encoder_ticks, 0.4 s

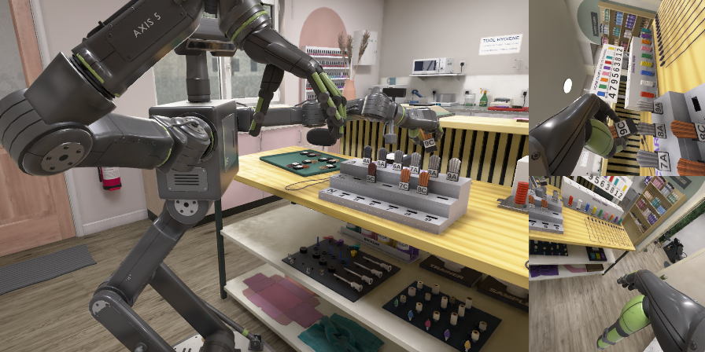R joints 54 109 -7 114 111 -92 20, 290 -424 351, 0 0 -100, 100 0 0, 96, tips 15 -12 123, 21 106 124, 4 106 125, -13 107 122, -28 104 102. L joints 91 17 -82 79 20 -83 36, 687 122 234, 45 59 -68, -89 28 -35, 15, tips 15 -25 124, 15 -67 125, 7 -44 65, -10 -42 58, -22 -41 53. Torso joints 390. Base. Camera 297 -912 421, -10 95 -28, 99 10 -2
2663,3286,1967,3341,3308,997,2277,96,15,-12,123,21,106,124,4,106,125,-13,107,122,-28,104,102,3084,2246,1116,2944,2275,1100,2452,15,15,-25,124,15,-67,125,7,-44,65,-10,-42,58,-22,-41,53,390,0,0,2048

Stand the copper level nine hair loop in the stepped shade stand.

2654,3287,1978,3339,3311,996,2278,96,15,-12,123,21,106,124,4,106,125,-13,107,122,-28,104,102,3080,2132,1051,2799,2317,1222,2306,1,16,-36,122,16,-56,122,7,-45,63,-10,-43,56,-22,-42,51,389,0,0,2048
